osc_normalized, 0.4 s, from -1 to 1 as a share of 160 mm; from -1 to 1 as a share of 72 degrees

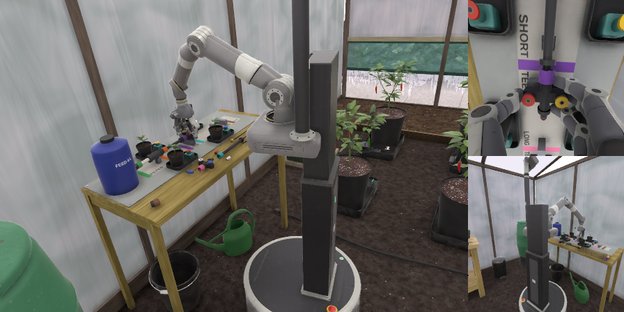R 662 -204 61, 0 0 -100, 98 -21 0, 78, tips 0 -53 176, 30 21 178, 0 49 178, -30 20 178. Base. Camera -307 1228 794, 39 -79 -47, -92 -39 -11

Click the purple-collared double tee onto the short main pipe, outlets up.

[0.011, 0.061, 0.001, 0.000, 0.000, 0.000, 0.16, 0.000, 0.000, 0.000, 0.000, 0.000, 0.000, 0.000, 0.000, 0.000, 0.000, 0.000, 0.000, 0.000, 0.000, 0.000]
